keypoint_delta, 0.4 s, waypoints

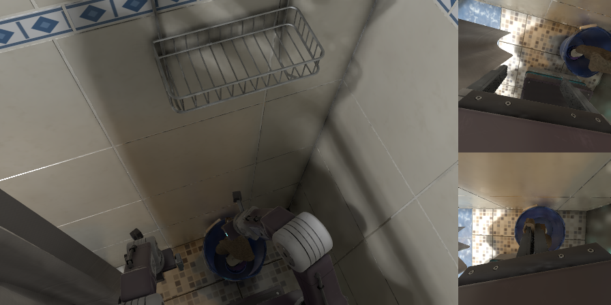R 17 1214 370, -19 94 28, 83 0 56, 3. L -196 1171 207, 0 100 0, 94 0 33, 110. Camera 1689, 0 89 46, 100 0 0

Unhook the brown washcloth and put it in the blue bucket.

R506585502486496500479499493 L501500500
